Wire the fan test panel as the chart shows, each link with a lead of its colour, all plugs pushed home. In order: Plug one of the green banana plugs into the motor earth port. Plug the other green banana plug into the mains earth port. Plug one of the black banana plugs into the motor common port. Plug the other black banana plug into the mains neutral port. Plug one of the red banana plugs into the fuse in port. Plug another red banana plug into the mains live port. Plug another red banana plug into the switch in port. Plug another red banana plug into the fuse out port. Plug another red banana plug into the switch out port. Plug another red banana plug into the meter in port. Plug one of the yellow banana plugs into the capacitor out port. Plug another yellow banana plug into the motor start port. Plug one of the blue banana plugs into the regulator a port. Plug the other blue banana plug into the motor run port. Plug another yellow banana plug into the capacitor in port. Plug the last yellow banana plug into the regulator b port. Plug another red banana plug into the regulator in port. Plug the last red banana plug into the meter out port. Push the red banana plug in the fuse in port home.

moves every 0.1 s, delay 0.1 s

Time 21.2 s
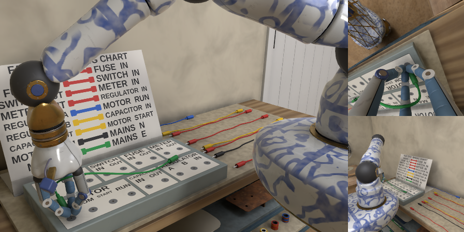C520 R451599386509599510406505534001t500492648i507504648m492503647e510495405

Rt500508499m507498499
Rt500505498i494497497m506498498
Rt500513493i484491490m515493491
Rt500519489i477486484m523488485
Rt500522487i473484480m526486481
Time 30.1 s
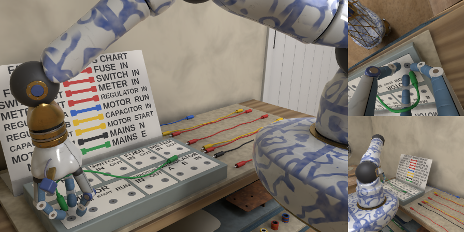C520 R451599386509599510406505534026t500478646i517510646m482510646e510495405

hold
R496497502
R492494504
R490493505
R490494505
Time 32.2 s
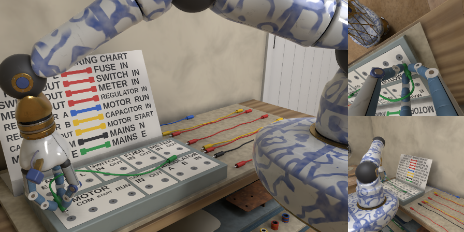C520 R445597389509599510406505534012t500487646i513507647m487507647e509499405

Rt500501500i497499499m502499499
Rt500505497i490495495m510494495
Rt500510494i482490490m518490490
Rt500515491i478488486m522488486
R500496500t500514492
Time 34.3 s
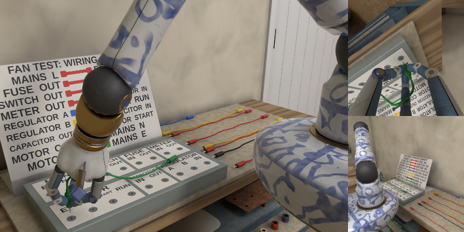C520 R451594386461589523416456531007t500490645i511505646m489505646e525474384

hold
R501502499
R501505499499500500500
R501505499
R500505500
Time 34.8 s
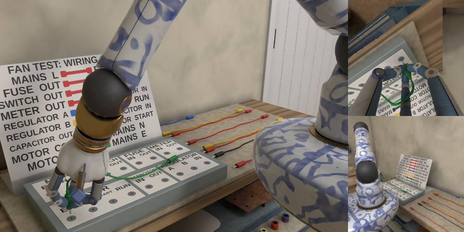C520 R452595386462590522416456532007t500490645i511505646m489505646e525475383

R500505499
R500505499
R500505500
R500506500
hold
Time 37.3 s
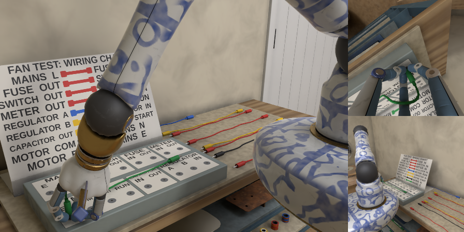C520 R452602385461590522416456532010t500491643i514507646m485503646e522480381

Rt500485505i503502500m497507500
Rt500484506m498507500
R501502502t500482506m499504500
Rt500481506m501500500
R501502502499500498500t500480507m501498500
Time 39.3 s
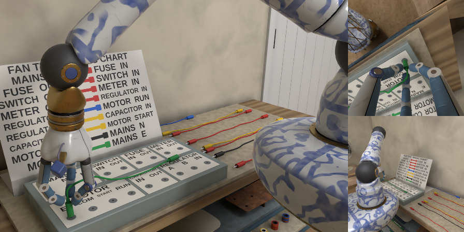C520 R450593387490599506408489537011t500487646i513508646m489507647e517483409

Rt500505500i496497500m505497499
Rt500505500i496497500m505497500
Rt500505500i500499500m500499500
Rt500510495i488493493m512493492
Rt500523485i471483478m529484477
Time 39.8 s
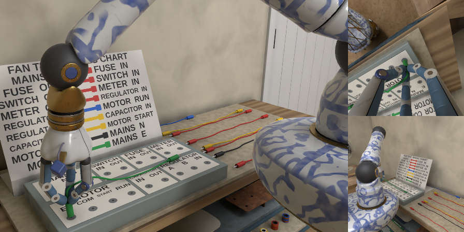C520 R450593387490599506408489537003t500492647i510506647m492504647e517483409

Rt500532474i461477460m539478459
Rt500530476i462478463m537479462
Rt500524482i466481469m534482468
Rt500519487i470483475m530483474
Rt500515491i474485480m527486479
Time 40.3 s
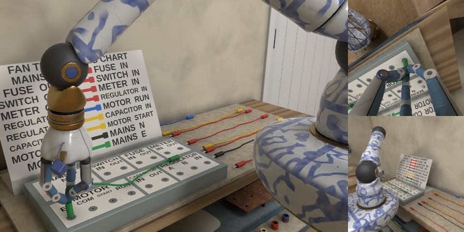C520 R451593387490599506408489537000t500499643i508505646m493503646e517482409

Rt500511494i478487485m523488484
Rt500508496i483490489m518491488
R500505500t500504498i488493493m513494492
R500509500t500501500i492495496m509495495
R501512501
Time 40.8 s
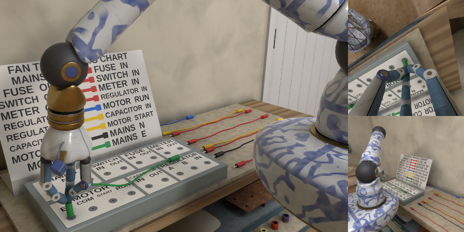C520 R450593387490599506408488537000t500498644i509505647m492505647e517483409

R501515501
R499516501
R499519501500500499500
R499519501
hold
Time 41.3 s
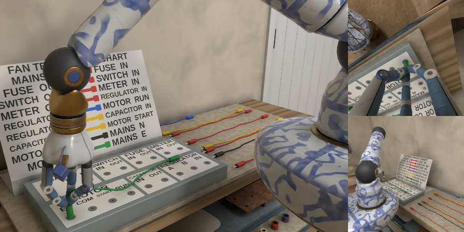C520 R451595387490599506408488537000t500500642i510507648m492504647e516484409

hold
R498509501
R498503501t500494503i494495496m506497496
R497502501t500486504i501499497m498502498
R497502501t500480504i507504498m491506499
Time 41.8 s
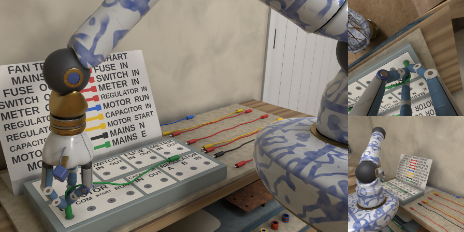C520 R451595387490599506408489537000t500499642i511506648m492504647e516484409

R497501501t500480505i508505500m490507500
R497500501t500489502m491506501
R498499501t500497501
R499498500i501501500m499501500
R498487498
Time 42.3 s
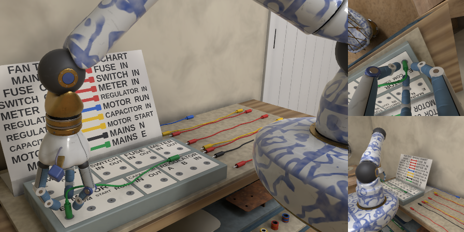C520 R449595387490599506408489537027t500478647i518511647m481511647e516485409

R496474496
R490462493
R486454490
R487451494
R493453504
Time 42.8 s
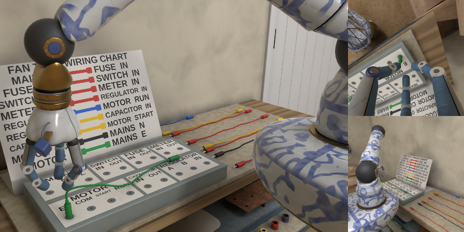C520 R445578384490599506408489537027t500479647i518511647m481511647e519479408

R506468523
R519485539
R524495544
R522498538e519485524
R513500523e511493515
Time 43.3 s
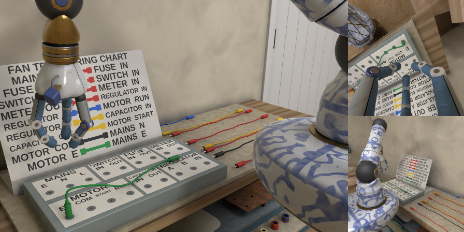C520 R450567397490599506408489536027t500479647i519511647m481511647e527470415

R505500509
hold
hold
R506493506502496497500
R513487513504492493500
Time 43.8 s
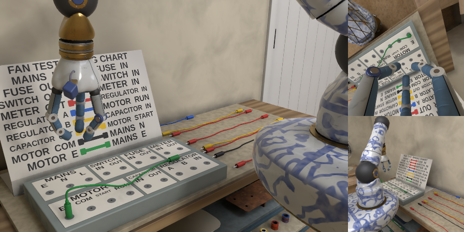C520 R453566403491599506407489536027t500479647i519511647m481511647e530468419

R523488522507485488500
R531494529509480484500
R534501534510478481500
R535508534509478479500
R534517532508478478500
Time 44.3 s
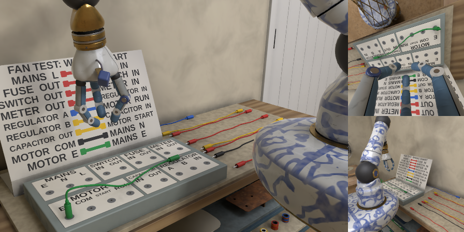C520 R466563415508598518401507510027t500479647i519511647m481511647e532466421

R531524530506478477500
R529530529505478476500
R528535527504479475500
R526537524503480475500
R524538523502482475500
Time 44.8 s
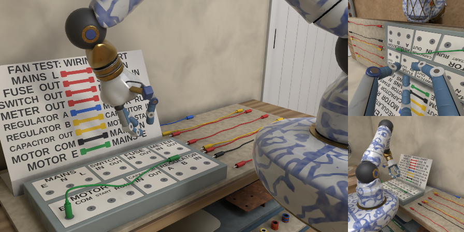C520 R482575431536586536415546475027t500479647i519511647m481511647e525475424

R522536520501484477500e478537506
R518532517500486479500
R512525511499490485500
R506519506500495491500
R502511502500498496500
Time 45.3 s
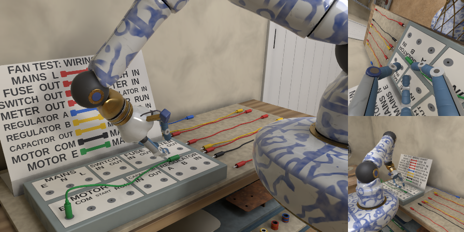C520 R493592441554568549448573456027t500479647i519511647m481511647e515492426

hold
hold
hold
hold
R506502505500501501500
R512505511499503501500
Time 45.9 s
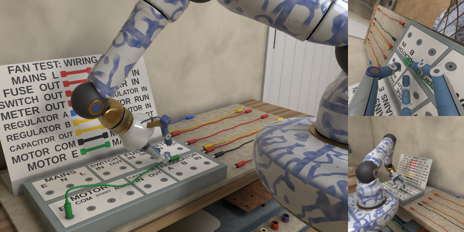C520 R494595442556566550451575455027t500479647i519511647m481511647e514495426

R513509512499504502500
R510511510499503502500
R507511506499502501500
R505509504t500504500i498498500m502498500
R503507502t500506500i496497500m504497500
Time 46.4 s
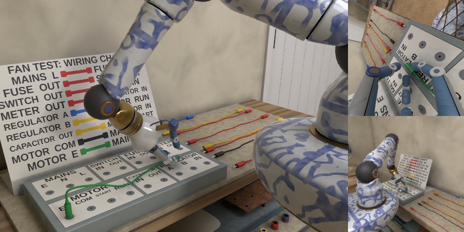C520 R499599447556568547447573457027t500479647i519511647m481511647e515495430

R501505501t500506500i496497500m504497500
R500504500t500505500i495498500m505498500
Rt500503499i497500499m503500499
R501502500t500506497i493498497m507498497
Rt500500499i497501500m503501500
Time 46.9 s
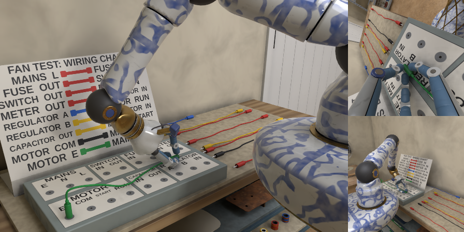C520 R499602447556568546447573457013t500487647i514506646m486506646e515497430

Rt500499501
Rt500498501i499502501m501502501
R500499500500499500500t500503499i496500498m504500498
R500490498498495501500t500499500i498502500m502502500
R498481493496490503500
R494480480493482505500t500498501i498501501
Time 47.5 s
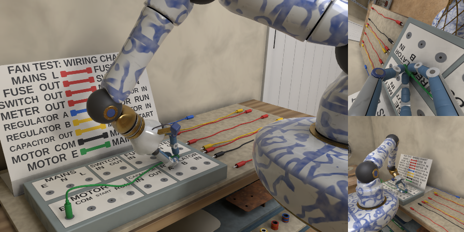C520 R499601447555569547448572455010t500489646i513506646m487506646e516495430

R490486468491475506500
R487492461492472506500i497500500m503500500e509476486
R487494460494471505500i497499499
R487496460496470505500
R487497460499469505500i497499498m503500499
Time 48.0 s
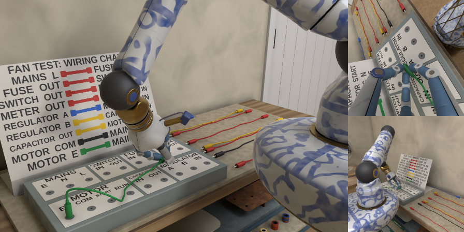C520 R493594431525579555467561428013t500486647i513508648m487507647e521481424

R487498460501469504500i496499498
R486498461503470504500i496499498m504500499
R487499461506470504500
R487500461509470504500i496499498m504500498
R487501461511471503500e492511466
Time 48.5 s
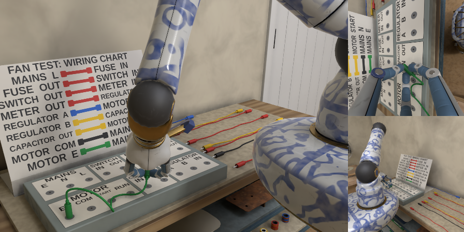C520 R484593409483576562509564424012t500487647i512507647m488507648e520478405

R486503461513473503500i496499498
R488507464514475503500
R490511469515478503500
R494514482511485502500i496499498m504499498
R498515494506492501500
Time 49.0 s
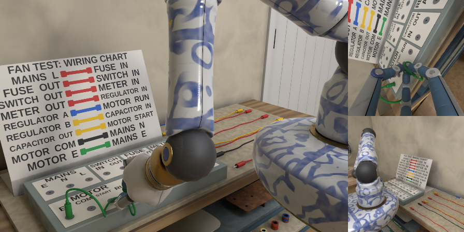C520 R477596391451559564535580452011t500487647i512506647m488508647e515488387

R500511500
hold
Ri495500499
Ri495501499
R500500501m504498498
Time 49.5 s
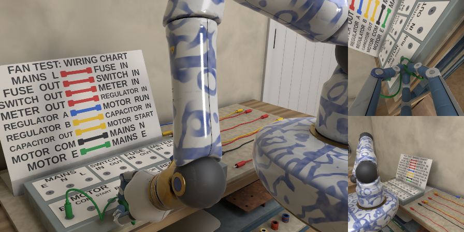C520 R477600390448557564536582456011t500486647i512506647m488507647e514491386

R498504501
R496508502
R496509502
R498507501
R500505501
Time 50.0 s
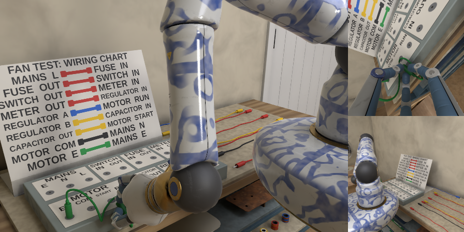C520 R476602391448557564536582456011t500486647i512505646m488506646e513493385

R499506501i495502499
R499506501i495503499
R500507501t500502499i495504499m504502499
R500508501t500503499i495505499
R500508500t500504499i495506499m505504500
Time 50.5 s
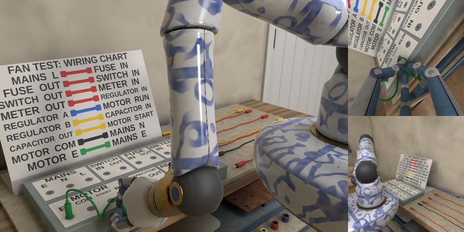C520 R476603391448556564535583456012t500483647i512504646m488503645e513495385

Rt500506498i495507499m505505500
Rt500508497m505505500
Rt500510496m506505499
Rt500511496i495506500
Rt500510496i497507500m504501499
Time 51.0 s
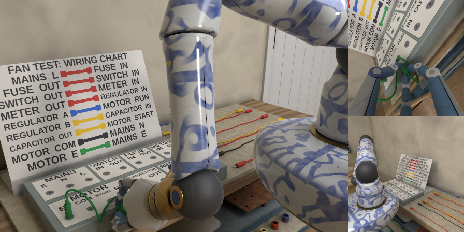C520 R476604391448556564535583456015t500480649i511505645m489509647e512495384

Rt500512495i493499498m507493496
R500503499t500511495i494498497
R501497499m506493496
R501488498t500513494i494498497m507493495
R501481499i493497497m508493495
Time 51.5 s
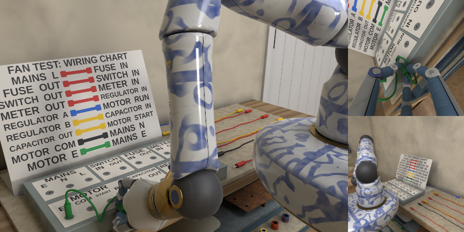C520 R476603390448557564536582456010t500483647i510505645m491508646e513493385

R501479499t500509496i492496496m509493494
R501485499t500509496i491495495m510493494
R500493500t500510496i490495494m511492493
R500498501t500511495i489494494m512491493
Ri488493493m513491492
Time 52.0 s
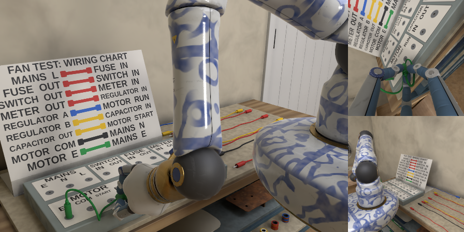C520 R476596390448557564536582455008t500486646i509505645m491507646e516488386

Rt500512494i487493492m513490491
R499492500497500498500t500513493i487492491m514490490
R497480501493501496500t500514493i486492491m515489490
R485477507486503492500t500515492i485491490m516489489e514468539
R468483514478505488500t500516492i484491489m517488488
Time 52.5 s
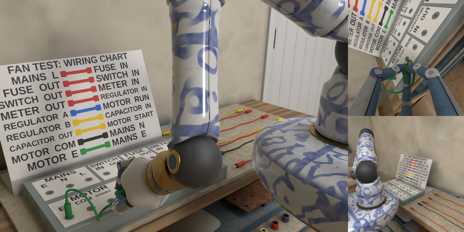C520 R476591390451563560539577450007t500486646i509505645m492507645e519479394

R455491520474506485500
R451496521473506484500
R449496521473506484500
R447494521473507484500e489536555
R450493521474507484500
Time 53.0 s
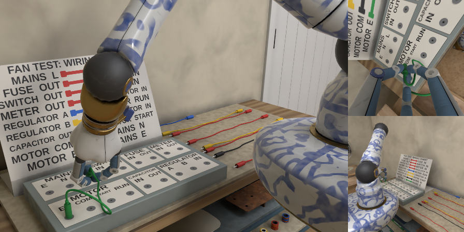C520 R453588399479593529547536419007t500486646i509505645m493507645e519483422

R454495520476506484500
R460500517479505485500
R471511512482505487500
R483520507486504490500
R493521503492502494500
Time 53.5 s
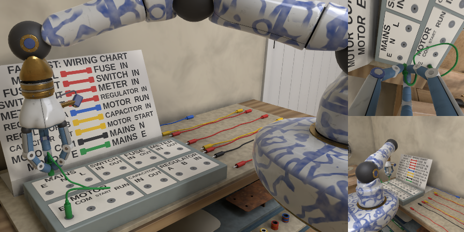C520 R434589407506600493541491409007t500486646i509505645m493507645e508513424

R499516501498501498500
R501508500
R500503500
hold
R500500499
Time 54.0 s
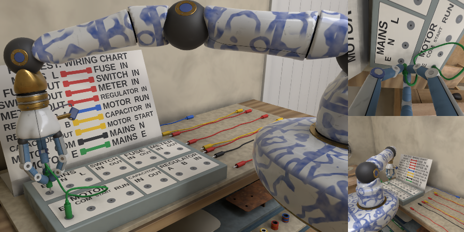C520 R433594407510599488540486409007t500486646i509505645m493507645e507518422

hold
hold
hold
hold
R499499503502500504500
R499499505504500506500
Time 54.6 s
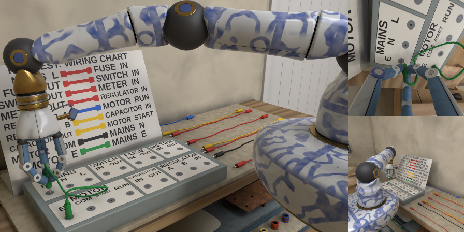C520 R433594407508599490540487409007t500486646i509505645m493507645e508517424

R500500505503500505500
R500502501
R500504500
R501505500
R500506500
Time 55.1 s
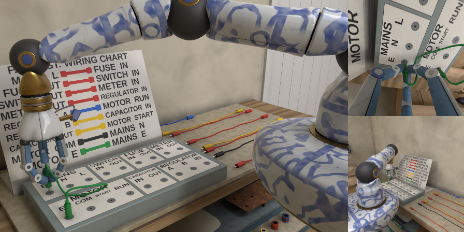C520 R433596409503600492540492409007t500486646i509505645m493507645e509514427

R500506500
hold
hold
hold
R500505500t500522487i476486482m524483480
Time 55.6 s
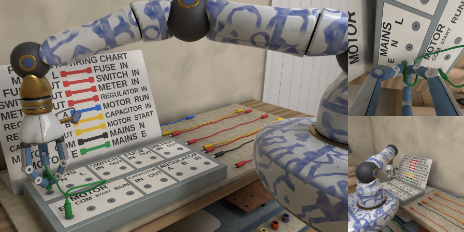C520 R433596409503600492541492409007t500486646i509505644m493507645e509515426

R500508500t500525485i473485479m527482477
R501510500t500525484i473485478m527482476
R501510500
R501511500
R500513500
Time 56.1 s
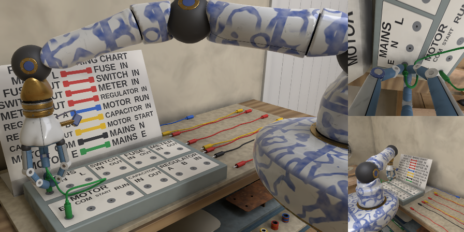C520 R433598409503600492540492409005t500487645i508505644m495508644e509516426

hold
hold
hold
hold
R500508499
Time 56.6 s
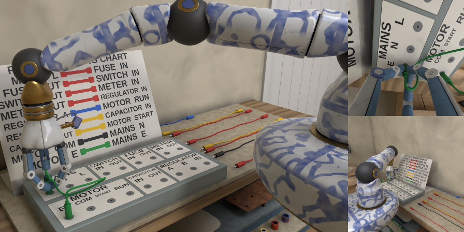C520 R433600409503600492540492409005t500488645i507505643m496510644e508516426

R500510499
R500511499
R501512499
hold
R500512499
Rt500521487i477489482m517480482
Ri478491484m513481485
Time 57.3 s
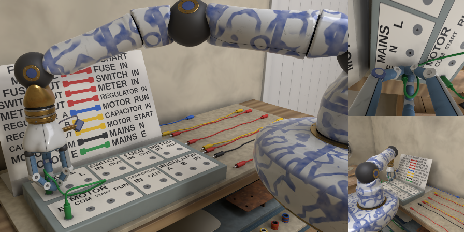C520 R434602410503600493540492409000t500491643i505499640m506508639e509517427

hold
Rt500493503i508509506m488495507
Rt500494503i509509506m484500507
R498502498t500490502i513511505m479503505
R498500499t500489502i511510503m479504503
